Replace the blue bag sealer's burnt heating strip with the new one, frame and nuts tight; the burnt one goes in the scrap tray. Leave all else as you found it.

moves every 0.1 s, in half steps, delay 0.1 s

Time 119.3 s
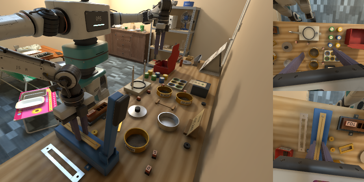C532 R451617341500600500554500584023e380524338 L542563480500600500538500592128e522516550

R500510500
R500510500
R500510500
R500506500
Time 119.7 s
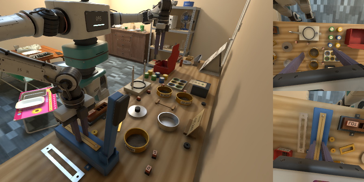C532 R451619341500600500554500584023e381524338 L542563480500600500538500592128e522516550

R500502500
hold
hold
R500504500500500500530
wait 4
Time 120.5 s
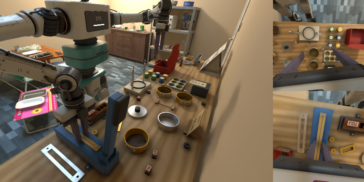C532 R451619341500600500554500584026e381525338 L542563480500600500538500592128e522516550

hold
hold
hold
R500486500
R499464499
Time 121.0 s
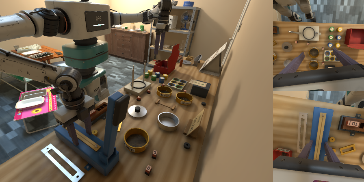C532 R451620341500600500555500584053e381525338 L542563480500600500538500592128e522516550

R490454487
R479462467
R466480449
R455494432
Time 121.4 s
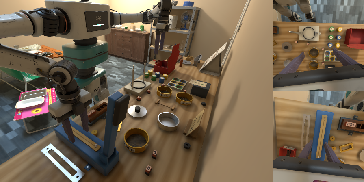C532 R449612338500600500554500584053e377522339 L542563480500600500538500592128e522516550

R454516430499500499500
R462542442
R475560460
R489566483
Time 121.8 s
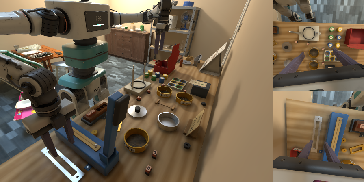C532 R439615324501600500554500584053e372519341 L542563480500600500538500592128e522516550

R497558497
R500542500
R500524500
hold
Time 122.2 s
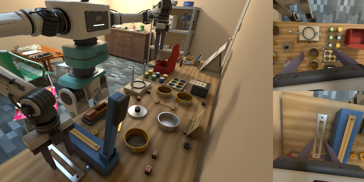C532 R438627321500600500554500584053e375522339 L542563480500600500538500592128e522516550

R500502500
hold
hold
R499512499
R499522499
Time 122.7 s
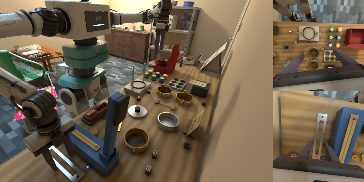C532 R438629321500600500554500584053e376522339 L542563480500600500538500592128e522516550

R500522500
R500518500
hold
R500502500
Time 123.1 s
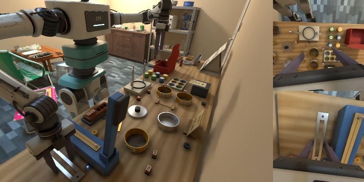C532 R438633321500600500554500584053e378524339 L542563480500600500538500592128e522516550

hold
hold
R500502500501500501482
hold
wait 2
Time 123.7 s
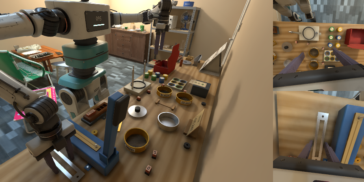C532 R438633321500600500554500584043e378524339 L542563480500600500538500592128e522516550

hold
hold
R500488500
R500466500
R500440500
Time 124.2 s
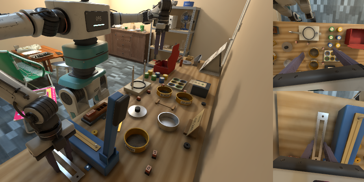C532 R438633321500600500554500584042e378524339 L542563480500600500538500592128e522516550

R501418501
R507416510500500500500
R518430527
R529454547
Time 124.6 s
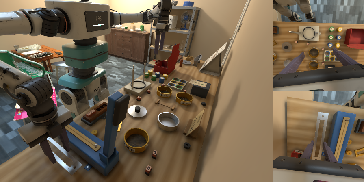C532 R438617322500600500554500584042e372519341 L542563480500600500538500592128e522516550

R539478560
R542494562
R538502555
R528506543
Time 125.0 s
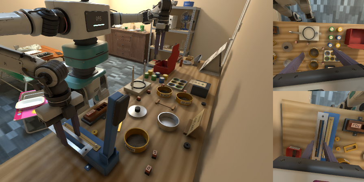C532 R446610334500600500554500584042e375520340 L542563480500600500538500592128e522516550

R518510530
R511510517
hold
hold
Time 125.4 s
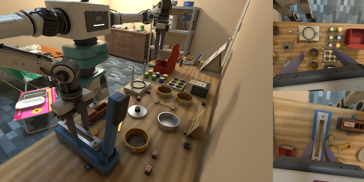C532 R451612341500600500554500584042e379523338 L542563480500600500538500592128e522516550

hold
hold
R500500500 L500496500
R500502500
R500504500
